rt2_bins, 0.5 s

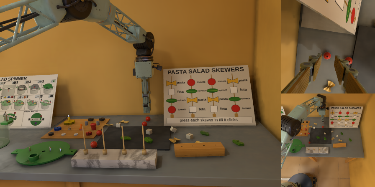R 915 566 78, -1 -1 -100, -55 -84 2, 40. Base. Camera 405 -496 404, 40 89 -21, 90 -42 -6

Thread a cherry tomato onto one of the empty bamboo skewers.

0 129 129 119 128 128 128 198 128 128 128
